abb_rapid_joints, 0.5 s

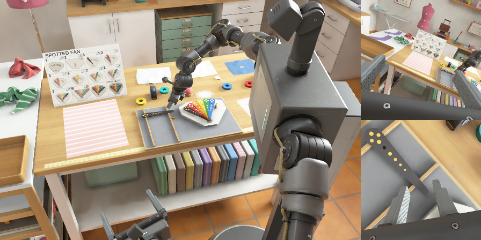R joints 59 69 -94 100 -44 -39 -59, 464 -544 84, 35 -28 -90, -24 -95 20, 38. L joints 15 59 18 108 -60 31 -110, 509 377 474, 52 -85 -9, -85 -52 9, 110. Torso joints 909. Camera 372 832 1152, 2 -76 -65, -100 -3 1
T_ROB_R: MoveAbsJ [58.9,69.4,-94.1,99.8,-44.4,-39.1,-58.8], vmax, fine, tool0;
T_ROB_R: g_MoveTo 38.1;
T_ROB_L: MoveAbsJ [14.7,59.0,18.2,107.7,-59.7,30.6,-110.1], vmax, fine, tool0;
T_ROB_L: g_MoveTo 110.0;
Set_torso [908.8];

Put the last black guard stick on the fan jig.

T_ROB_R: MoveAbsJ [67.8,51.8,-95.5,62.0,-59.4,-3.1,-95.7], vmax, fine, tool0;
T_ROB_L: MoveAbsJ [14.6,59.0,18.3,107.8,-59.8,30.6,-110.1], vmax, fine, tool0;
